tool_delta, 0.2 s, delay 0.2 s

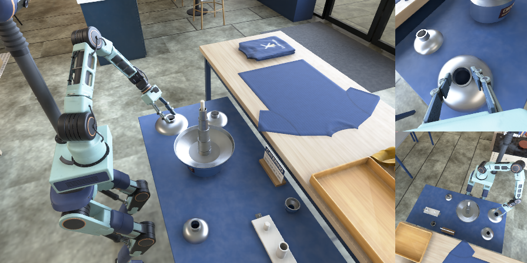R -199 931 1132, 57 78 -26, -42 0 -91, 57. Base. Camera 991, -3 68 73, 100 4 0

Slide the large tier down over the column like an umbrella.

R532502469500500500495
